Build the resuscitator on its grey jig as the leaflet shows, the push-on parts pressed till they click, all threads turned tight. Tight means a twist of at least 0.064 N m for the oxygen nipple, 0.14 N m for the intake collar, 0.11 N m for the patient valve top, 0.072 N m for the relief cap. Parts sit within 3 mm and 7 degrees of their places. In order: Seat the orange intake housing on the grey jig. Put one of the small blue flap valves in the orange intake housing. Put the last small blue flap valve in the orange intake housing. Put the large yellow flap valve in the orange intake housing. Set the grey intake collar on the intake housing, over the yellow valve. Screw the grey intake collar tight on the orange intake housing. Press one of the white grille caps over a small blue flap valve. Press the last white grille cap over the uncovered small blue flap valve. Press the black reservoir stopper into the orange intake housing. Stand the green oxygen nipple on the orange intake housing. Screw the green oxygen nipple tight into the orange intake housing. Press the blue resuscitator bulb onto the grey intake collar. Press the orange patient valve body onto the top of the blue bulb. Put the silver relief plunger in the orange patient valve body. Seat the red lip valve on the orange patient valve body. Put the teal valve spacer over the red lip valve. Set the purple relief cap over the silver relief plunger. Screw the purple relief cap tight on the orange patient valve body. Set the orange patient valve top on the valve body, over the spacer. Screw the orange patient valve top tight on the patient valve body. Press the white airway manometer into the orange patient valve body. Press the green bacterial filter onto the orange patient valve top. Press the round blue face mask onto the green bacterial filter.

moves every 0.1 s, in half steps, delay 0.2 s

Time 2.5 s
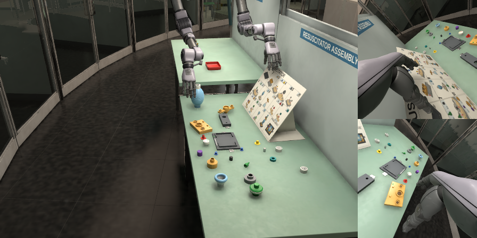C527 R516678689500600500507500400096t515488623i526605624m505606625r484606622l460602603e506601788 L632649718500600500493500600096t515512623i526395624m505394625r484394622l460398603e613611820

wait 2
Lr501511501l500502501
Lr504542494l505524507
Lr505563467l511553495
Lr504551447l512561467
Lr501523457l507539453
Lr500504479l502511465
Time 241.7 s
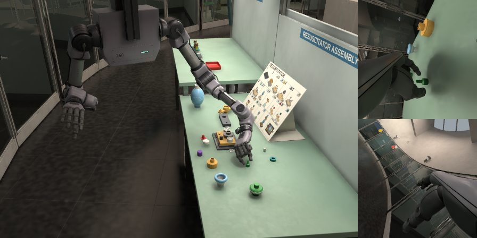C527 R403643509500566424540431440096t515488623i526605624m505606625r484606622l460602603e361660627 L579721573537577449569514571021t515479625i523429625m505456574r489460566l473462559e533653672

L498496497506464506500
L498496497506464506500
L498496497504464507500
L498496497504462507500
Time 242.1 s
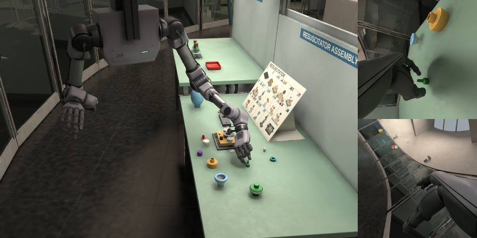C527 R403643509500566424540431440096t515488623i526605624m505606625r484606622l460602603e361660627 L579720573546581463547513587021t515478625i523429625m505456574r489460566l473462559e525658673

L501498497504464507500
L500498496504464507500
L501498497504464507500
L501498497502464506500
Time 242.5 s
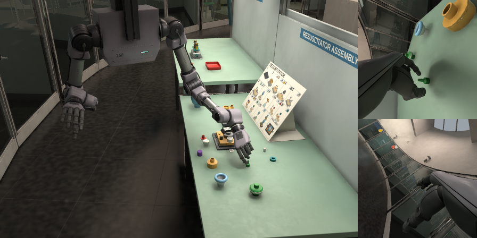C527 R403643509500565424540431440096t515488623i526605624m505606625r484606622l460602603e361661627 L579719573549585479521512597021t515478625i523429625m505456574r489460566l473462559e516661669

L501498497502464506500
L501496497503464508500
L501496497501464509500
L502498499500464507500
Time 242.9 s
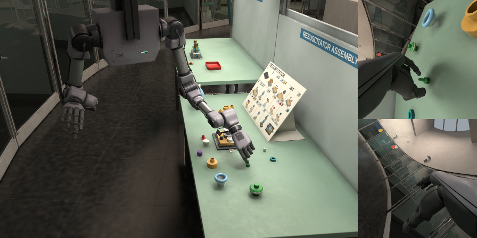C527 R403643509500565424540431440096t515488623i526605624m505606625r484606622l460602603e361661627 L579719573547588494493511599021t515478625i523429625m505456574r489460566l473462559e510663664

L502498499500464507500
L502496496498464508500
L502496496498464508500
L502496499498464508500
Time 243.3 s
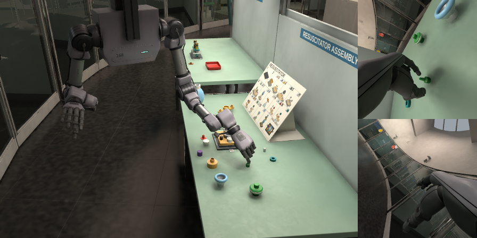C527 R403643509500566424540431440096t515488623i526605624m505606625r484606622l460602603e361661627 L579718573541591506466509594021t515478625i523429625m505456574r489460566l473462559e507664658

L502496499498464508500
L502496499497466507500
L502496499495464508500
L502498499495464508500
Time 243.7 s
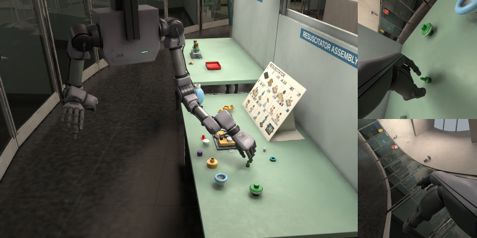C527 R403643509500566424540431440096t515488623i526605624m505606625r484606622l460602603e361660627 L579717573532594515441507581021t515478625i523429625m505456574r489460566l473462559e505664652

L502498499496464505500
L502496499496466505500
L502496499494466506500
L503496501494464506500
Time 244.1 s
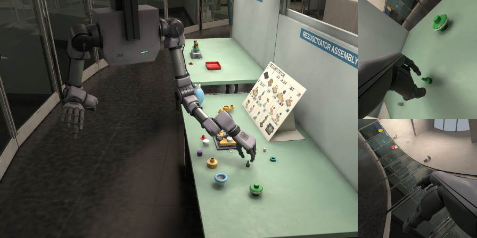C527 R403643509500565424540431440096t515488623i526605624m505606625r484606622l460602603e361660627 L579717573522596519421506561021t515478625i523429625m505456574r489460566l473462559e505663646

L503496501493466504500
L502498499493466504500
L501498502493464504500
L500496500493464504500
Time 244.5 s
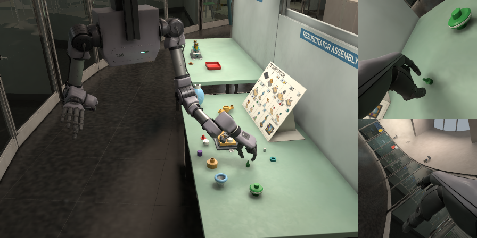C527 R403643509500565424540431440096t515488623i526605624m505606625r484606622l460602603e361660627 L579716573513597519408505538021t515478625i523429625m505456574r489460566l473462559e506662641

L500496500492464503500
L501498502492466503500
L501498502492466503500
L501496502492464503500
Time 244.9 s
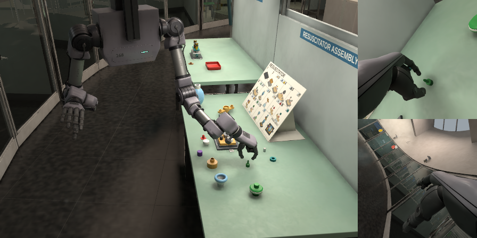C527 R403643509500565424540431440096t515488623i526605624m505606625r484606622l460602603e361660627 L579715573505599516401504511021t515478625i523429625m505456574r489460566l473462559e507661636

L500496500491464501500
L501498502493468500500
L501498502497480499500
hold
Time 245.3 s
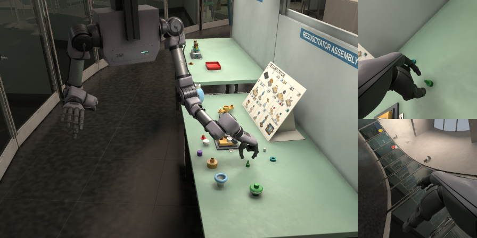C527 R403643509500565424540431440096t515488623i526605624m505606625r484606622l460602603e361660627 L579715573500600509401502484021t515478625i523429625m505456574r489460566l473462559e508659632

hold
hold
L500498500496486500500
L500498500493470500500
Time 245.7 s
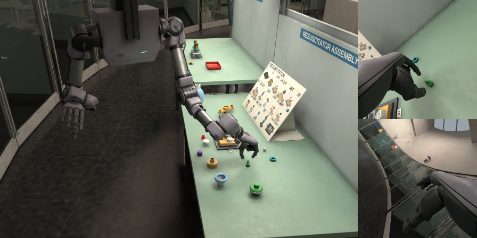C527 R403643509500566424540431440096t515488623i526605624m505606625r484606622l460602603e361660627 L579714573500600508403502475021t515478625i523429625m505456574r489460566l473462559e509658630

L500498500493468500500
L498498501494472499500
L499498503494476499500
L499498503496482498500
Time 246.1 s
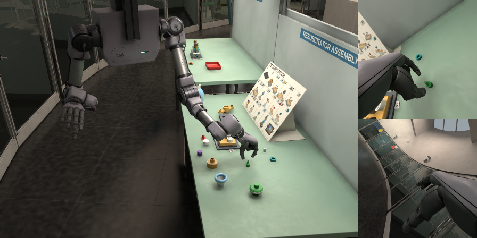C527 R403643509500565424540431440096t515488623i526605624m505606625r484606622l460602603e361660627 L579714573499600503410500456021t515478625i523429625m505456574r489460566l473462559e510657628

L499500503496486498500
L498500501497490499500
hold
hold
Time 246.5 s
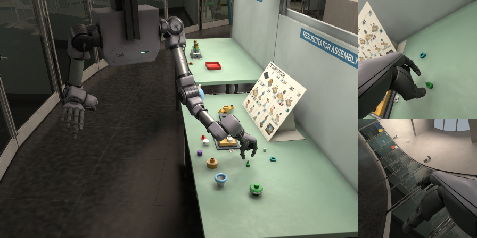C527 R403643509500566424540431440096t515488623i526605624m505606625r484606622l460602603e361660627 L579714573500600500417500445021t515478625i523429625m505456574r489460566l473462559e510656626

hold
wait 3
L502520496t500496500i500503500
L505538492t500495500i500505500
L504540491t500495500
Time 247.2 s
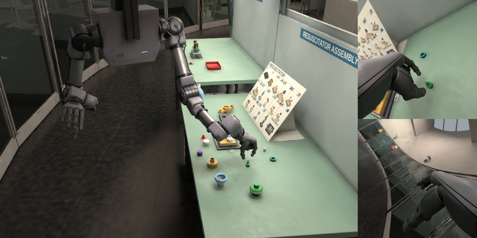C527 R403643509500566424540431440096t515488623i526605624m505606625r484606622l460602603e361660627 L579714573500600500417500444021t515478625i523429625m505456574r489460566l473462559e510656626

L503534493500498500500t500495500i500505500
L502524496t500495500i500505500
L500516500t500495500i500505500
Lt500495500i500505500
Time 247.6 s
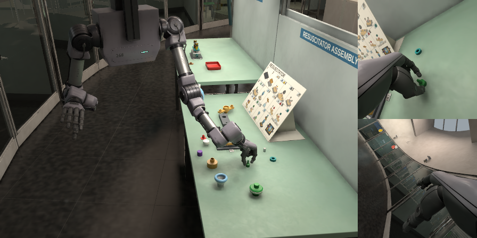C527 R403643509500565424540431440096t515488623i526605624m505606625r484606622l460602603e361660627 L580723572500600500418500443011t516472625i522435626m505456574r489460566l473462559e512653622

L500502500t500495500i500505500
Lt500497499i500502499
Lt500492497i499508497m500500499r500500498l500500499
Lt501486495i499513495m500500497r500500497l500500497
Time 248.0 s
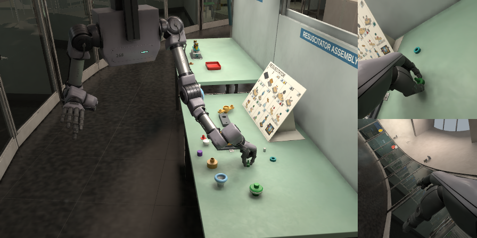C527 R403643509500566424540431440096t515488623i526605624m505606625r484606622l460602603e361660627 L580724572500600500418500443006t515468625i522439626m505456574r489460566l473462559e512653621

L500498500t502485495i499515494
L500492500t503485495i499515494m500500497r500500497
L500478500m500500497r500500497l500500498
L498466504500498500500m500500497l500500498
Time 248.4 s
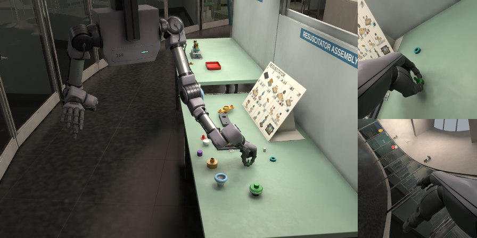C527 R403643509500566424540431440096t515488623i526605624m505606625r484606622l460602603e361660627 L580724572500600500418500443003t514466624i522440625m505456571r489460563l473462557e512653621

L491462520500490500500m500500497r500500497l500500498
L482464542500482500500t504486496m500500497l500499498
L473476565500476500500
L467490578501474502500m500500497r500499498l500499498
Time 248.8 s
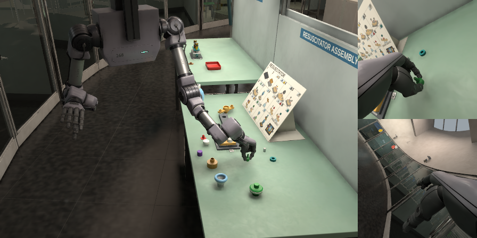C527 R403643509500565424540431440096t515488623i526605624m505606625r484606622l460602603e361660627 L578716574500600499421500439003t514466624i522440625m505456568r489460560l473462554e511655624

L465498579503474501500
L467500575502476499500
L471502566500478500500m500499498r500499499l500499498
L476502556501482502500
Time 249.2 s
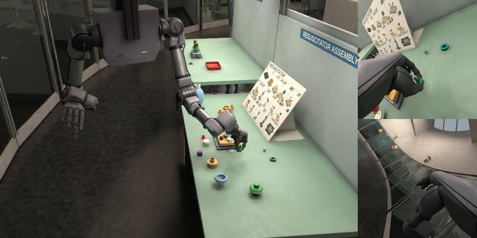C527 R403643509500566424540431440096t515488623i526605624m505606625r484606622l460602603e361660627 L571714591500600500433500425003t514466624i522440625m505456564r488459557l472461552e507661637

L482502542501486502500
L485502533501488502500t505485495r500499499
L491500520
hold
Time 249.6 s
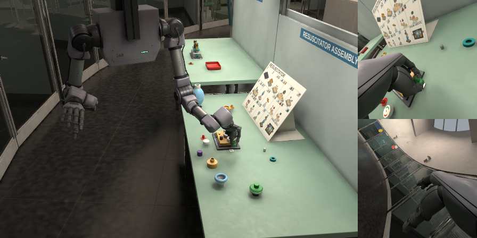C527 R403643509500566424540431440096t515488623i526605624m505606625r484606622l460602603e361660627 L567714602500600499443500418004t514466624i522440625m505455563r488458557l472460550e504663647

hold
hold
hold
R500492500e500492500 L500494500e499492498
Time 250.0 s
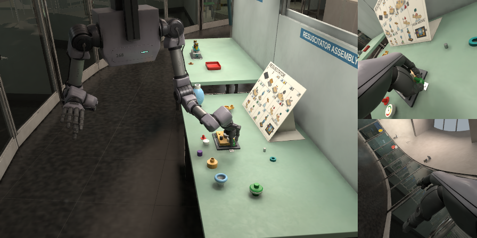C527 R403643509500565424540431440096t515488623i526605624m505606625r484606622l460602603e361660627 L566714604500600500445500417004t515466624i522440625m505455563r488457556l472460550e504664648

R500480500e500480500 L500480500e498480501
R500466500e500466500 L499466498e498468501
R500456500e501460497 L500456500e500460500
R500448500e501458494 L500450500e500458500
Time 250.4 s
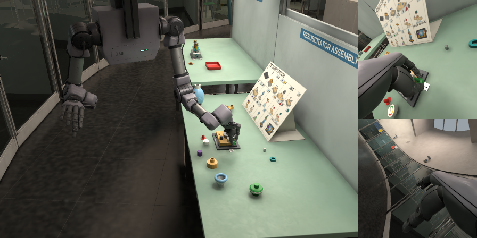C527 R403640509500566424540431440096t515488623i526605624m505606625r484606622l460602603e361658627 L566711604500600500445500417004t515466624i522440625m505455563r488457556l472460550e504662648

R500450500e502460496 L500450500e500458500
R500458500e502460499 L500458500e500460500
R500462500e500460500 L500460500e500460500
R500462500e500460500 L500462500e500460500
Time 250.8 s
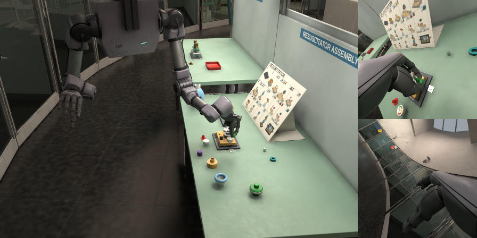C527 R403629509500565424540431440096t515488623i526605624m505606625r484606622l460602603e361650626 L566700604500600500445500417004t515466624i522440625m505455563r488457556l472460550e504653648

R500462500e501458502 L502460499e500460500
R500460500e501458502 L500460500e500458500
R500460500e500458500 L500458500e498458501
R500460500e501460502 L500462500e498460501
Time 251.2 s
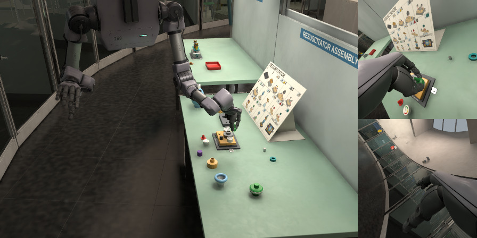C527 R403620509500566424540431440096t515488623i526605624m505606625r484606622l460602603e361641626 L566691604500600500445500417004t515466624i522440625m505455563r488457556l472460550e504644648

R500462500e501460502 L500464500e500460500
R500470500e500458507 L500470500e499460498
R500484500e500470507 L500484500e497472499
hold
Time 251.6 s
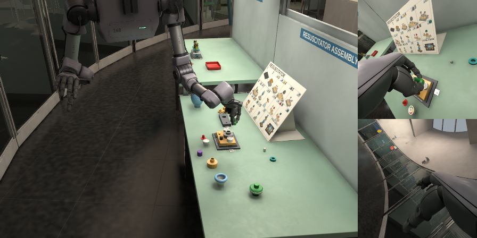C527 R403612509500565424540431440096t515488623i526605624m505606625r484606622l460602603e361632626 L566683604500600500445500417004t515466624i522440625m505455563r488457556l472460550e504635648

hold
hold
hold
L500498500
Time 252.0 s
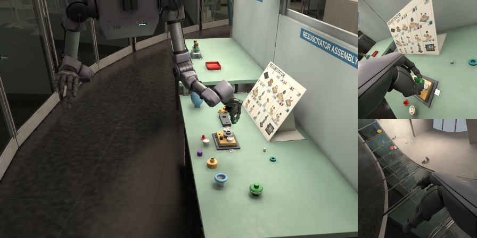C527 R403611509500566424540431440096t515488623i526605624m505606625r484606622l460602603e361628627 L566682604500600500445500417004t515466624i522440625m505455563r488457556l472460550e504631648

L497504507500498500500
L491514520500494500500
L485526536500488500500
L479534549500484500500
L474540559500482500500
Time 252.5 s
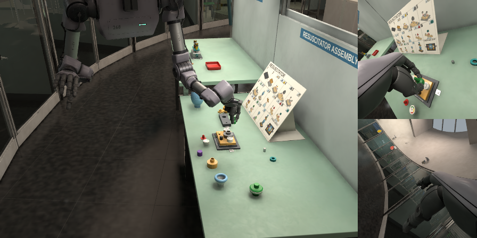C527 R403611509500565424540431440096t515488623i526605624m505606625r484606622l460602603e361628627 L565683605500600500446500416004t515466624i522440625m505455563r488457556l472460550e503632650

L470546569500480500500
L470550571500478500500
L470550569500478500500
L473550562500480500500
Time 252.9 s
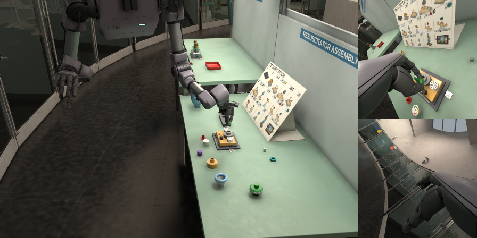C527 R403611509500566424540431440096t515488623i526605624m505606625r484606622l460602603e361628627 L559692618500600500459500409004t515466624i522440625m505455563r488457556l472460550e500633660

L478548552500482500500
L484546539500486500500
L489540524500488500500
L492534514500490500500
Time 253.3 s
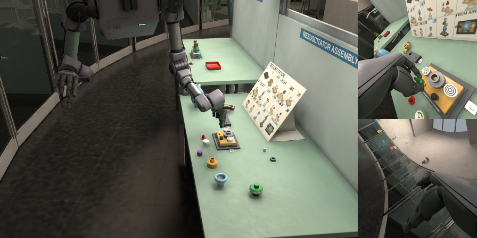C527 R403611509500566424540431440096t515488623i526605624m505606625r484606622l460602603e361628627 L553704632500600500474500404004t515466624i522440625m505455563r488457556l472460550e498633669

L499526506500494500500
L500516500
hold
hold
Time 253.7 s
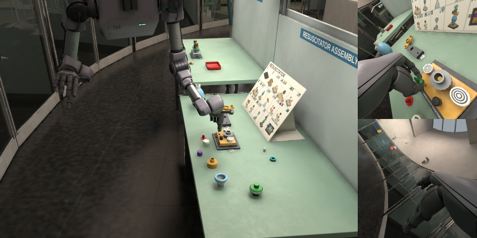C527 R403611509500566424540431440096t515488623i526605624m505606625r484606622l460602603e361628627 L552711636500600500480500402004t515466624i522440625m505455563r488457556l472460550e498633668

hold
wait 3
L500506500
L500510500
L500510500
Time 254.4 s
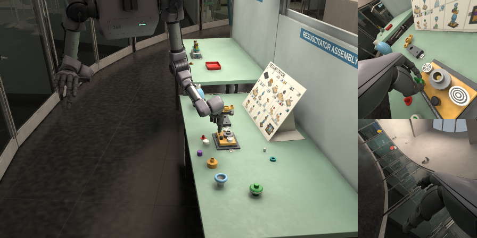C527 R403611509500566424540431440096t515488623i526605624m505606625r484606622l460602603e361628627 L552712636500600500481500402004t515466624i522440625m505455563r488457556l472460550e498633668

L500508500
L500508500
L500506500
L500504500
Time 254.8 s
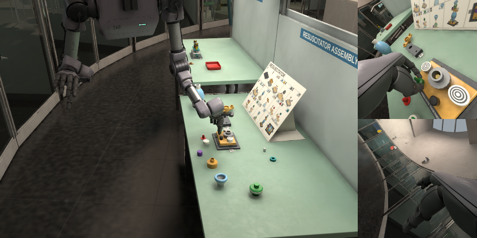C527 R403611509500566424540431440096t515488623i526605624m505606625r484606622l460602603e361628627 L552714636500600500481500402004t515466624i522440625m505455563r488457556l472460550e498633667

hold
hold
L501500502500506500500
L501500502500514500500
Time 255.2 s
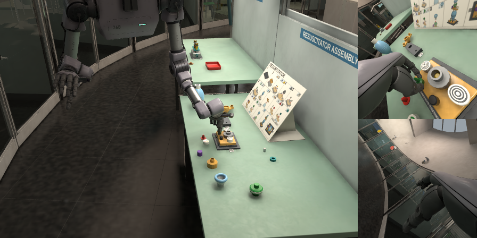C527 R403611509500566424540431440096t515488623i526605624m505606625r484606622l460602603e361628627 L552715636500600500481500402004t515467624i522440625m505455563r488457556l472460550e498633666

L501498502500524500500
L501498502500538500500
L501500502500560500500
L501500502500580500500
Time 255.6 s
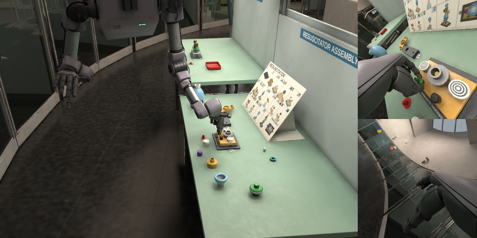C527 R403611509500565424540431440096t515488623i526605624m505606625r484606622l460602603e361628627 L552715636500600500467500406004t516467624i522441625m505455563r488457556l472460550e497633668

L502500503499588498500
L503500501499588498500
L503500501500590500500
L503500501498584501500
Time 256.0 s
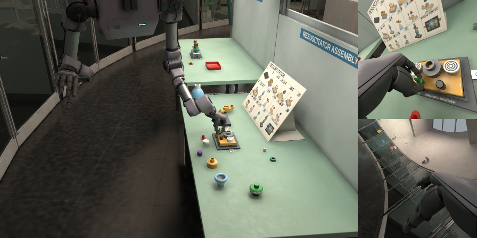C527 R403611509500566424540431440096t515488623i526605624m505606625r484606622l460602603e361628627 L552715636500600500420500440004t516467624i522441625m505455563r488457556l472460550e489631678

L501498502497550499500
hold
hold
L500500500500500500500
